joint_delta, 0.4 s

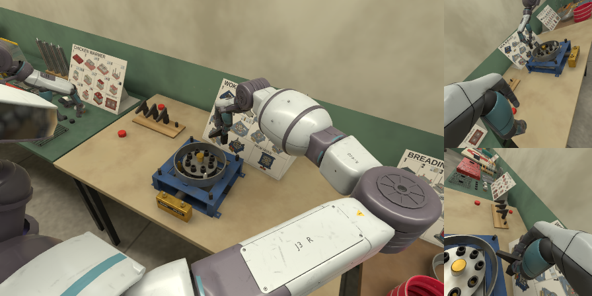R joints 127 43 -96 101 91 -48 6, 773 -44 194, 1 4 -100, 60 80 4, 5, tips 22 45 153, 33 71 154, 8 70 154. L joints 148 103 -103 130 98 -68 -7, 496 438 240, 0 1 -100, -82 57 0, 20, tips 22 -30 153, 23 -87 155, 9 -54 93. Torso joints 390. Base. Camera 103 -350 768, 67 30 -68, 46 -88 6

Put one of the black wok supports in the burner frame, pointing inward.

R513582481561457504573495t501517494i499492497m500492496 L502500498500499500500499t500500500i500500500m500499499 T501 B500500500
